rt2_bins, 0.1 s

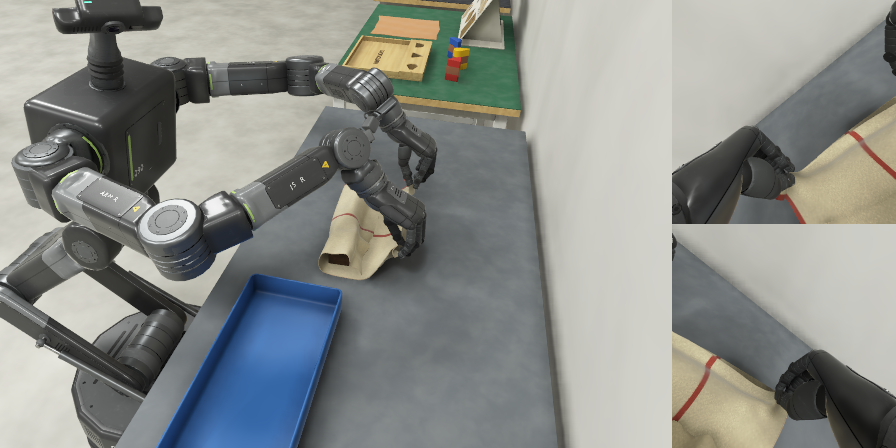R 680 -107 73, 5 0 -100, 100 0 5, 0, tips 18 47 122, 21 57 124, 4 51 126, -13 51 122, -28 52 109. L 678 114 74, 5 0 -100, -100 0 -5, 0, tips 14 -37 125, 21 -51 126, 3 -49 126, -13 -47 122, -27 -49 109. Base. Camera 723 -878 690, -17 78 -60, 97 24 3

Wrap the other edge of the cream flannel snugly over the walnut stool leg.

0 127 128 130 128 127 128 255 128 128 128 128 128 128 128 128 128 128 128 128 128 128 128 126 128 130 128 127 128 255 128 128 128 128 128 128 128 128 128 128 128 128 128 128 128 128 128 128
